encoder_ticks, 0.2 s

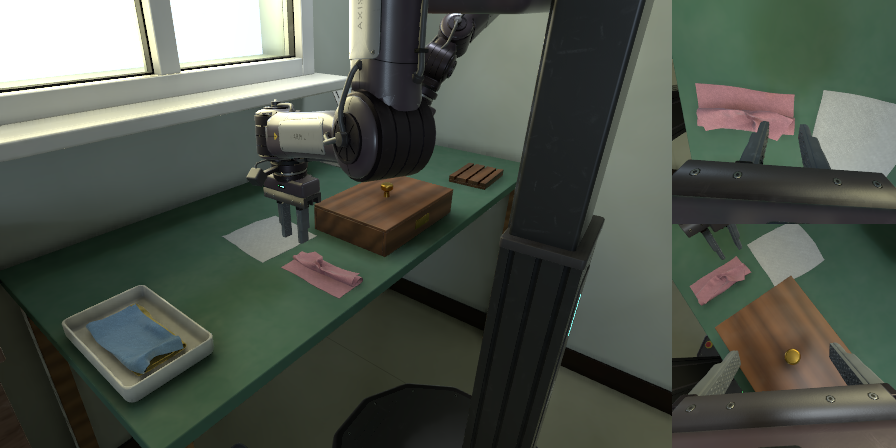R joints 11 80 -69 130 -17 -26 48, 274 -181 183, 27 38 -88, 82 -57 0, 110. L joints -9 8 -22 93 -36 -83 145, 330 93 71, -4 1 -100, 100 -7 -4, 36. Torso joints 889. Base. Camera -196 668 482, 53 -72 -45, -81 -59 0
2175,2960,1262,3527,1859,1753,2597,110,1942,2140,1800,3109,1634,1108,3694,36,889,0,0,2048

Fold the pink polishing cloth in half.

2175,2961,1262,3527,1859,1753,2597,110,1945,2145,1791,3109,1618,1109,3673,20,889,0,0,2048
